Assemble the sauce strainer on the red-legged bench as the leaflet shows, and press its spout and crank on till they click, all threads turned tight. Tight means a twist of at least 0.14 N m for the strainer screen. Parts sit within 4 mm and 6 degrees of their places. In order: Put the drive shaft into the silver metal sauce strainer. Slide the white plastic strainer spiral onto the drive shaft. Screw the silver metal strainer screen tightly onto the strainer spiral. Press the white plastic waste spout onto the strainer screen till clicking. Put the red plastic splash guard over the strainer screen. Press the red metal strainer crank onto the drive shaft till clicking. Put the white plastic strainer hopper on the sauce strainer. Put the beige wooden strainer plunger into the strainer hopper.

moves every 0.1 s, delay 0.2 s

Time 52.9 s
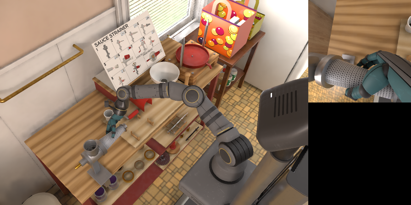C551 R452760413494537407457583536055t512505604i519574606m503572605e543705428

R501498500506500507500i500497500
R502497500513500515500i500498500
R502496499523500526500
R504496498532500536500
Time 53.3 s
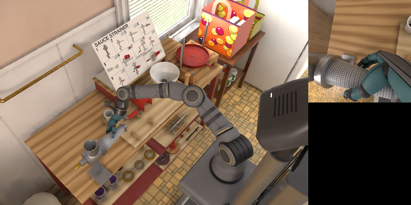C551 R452760413493538408456582537060t512503604i518576606m504575605e543704428

R505496497538500543500
R506497496541500546500
R506497495542500548500
R507497494542500548500
